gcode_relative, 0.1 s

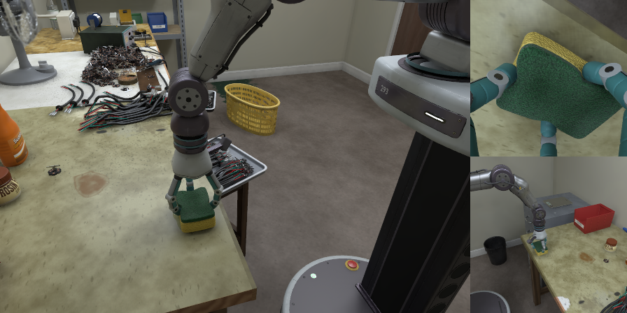R 498 -73 30, 2 0 -100, 1 100 0, 59, tips 0 -34 124, 32 19 124, -32 18 124. Camera 568 420 454, -25 -80 -54, -96 29 1

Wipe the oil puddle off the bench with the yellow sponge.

G91 G1 X0.0 Y9.9 Z-1.0 A0.0 B0.0 C0.0 S43.3
